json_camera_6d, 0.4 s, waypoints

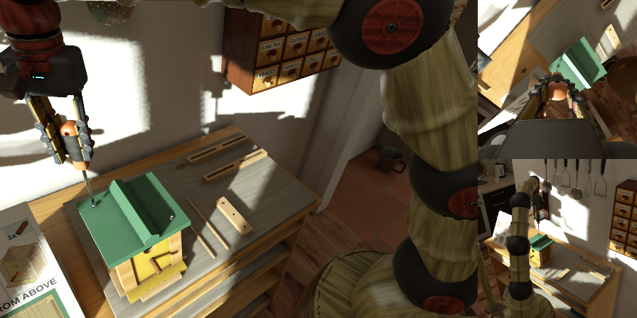R -290 -19 542, -10 74 67, 99 6 8, 30. Base. Camera 739, 10 -73 -67
{"arm": {"position": [-0.290, -0.019, 0.542], "rotation": [-0.026, -0.671, 0.741, 0.995, 0.055, 0.085], "gripper": 0.030}, "base": [0.000, 0.000, 0.000]}

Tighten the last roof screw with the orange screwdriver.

{"arm": {"position": [-0.287, -0.020, 0.545], "rotation": [-0.784, -0.470, 0.405, 0.613, -0.483, 0.626], "gripper": 0.000}, "base": [0.000, 0.000, 0.000]}
